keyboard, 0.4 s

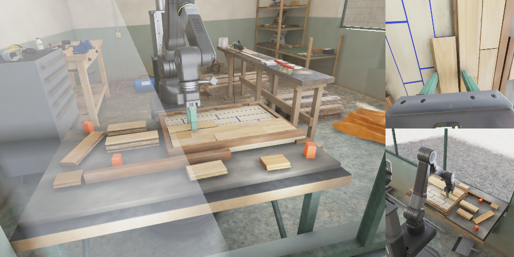R -21 367 801, 3 99 -14, 22 -14 -97, 59. Base. Camera 1226, -2 43 90, 100 5 0

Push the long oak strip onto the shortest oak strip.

> d2 s7 x1
